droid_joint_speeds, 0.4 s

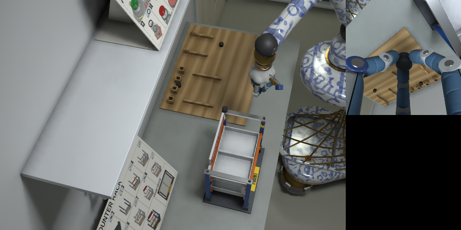R joints -21 24 38 90 -16 72 41, 370 348 331, 1 -2 -100, 94 35 0, 16, tips 0 -15 146, 14 9 146, -14 8 146. Torso joints 579. Base. Camera 307 1340 1684, 21 -50 -84, -96 -28 -8

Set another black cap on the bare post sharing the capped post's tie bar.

[-0.48, 0.27, -0.09, -0.26, -0.10, 0.02, 0.93, 0.99, 0.000, 0.000, 0.000, 0.000, 0.000, 0.000, 0.000, 0.000, 0.000, 0.000, 0.000, 0.000, 0.000]
